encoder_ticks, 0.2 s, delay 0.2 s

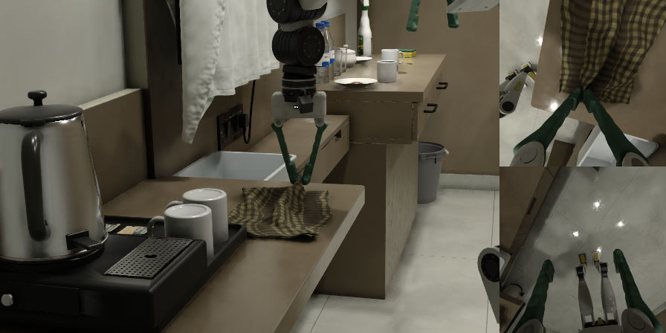R joints 160 -2 -109 94 -67 35 -172, 512 23 1010, 0 0 -100, 0 -100 0, 124. L joints 97 129 -100 122 -54 -1 47, 119 671 783, 0 0 -100, 56 83 0, 2. Torso joints 336. Camera -1189 1466 1182, 86 -45 -24, -47 -88 -3
3872,2021,807,3118,1291,2441,85,124,3149,3513,909,3435,1433,2032,2584,2,336

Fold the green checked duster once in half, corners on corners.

3872,2020,807,3117,1291,2441,85,124,3151,3507,882,3453,1453,2007,2574,0,336
